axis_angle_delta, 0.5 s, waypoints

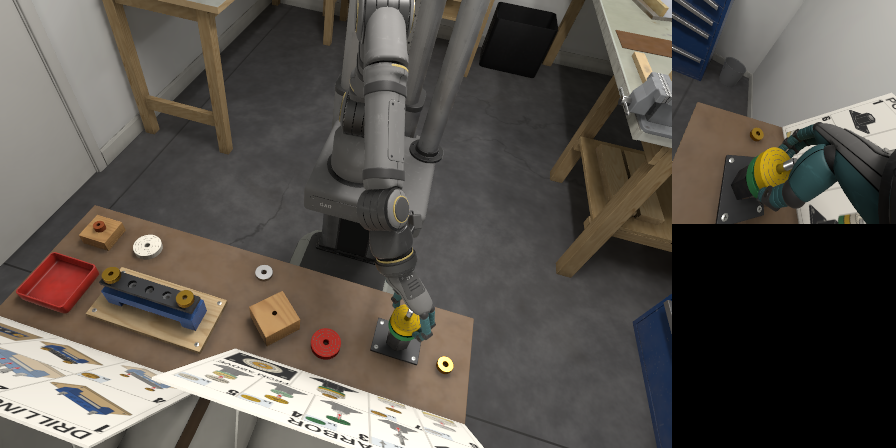R 456 184 97, 0 0 -100, 65 76 0, 48, tips 13 9 105, 20 69 105, 6 70 105. Base. Camera 826 100 740, -63 -11 -77, -27 96 9

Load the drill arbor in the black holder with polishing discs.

position: 0.0 0.0 -0.4; gripper: 5.7; thumb: 0.0 -0.6 0.0; index: 0.0 0.5 0.0; middle: 0.0 0.5 0.0
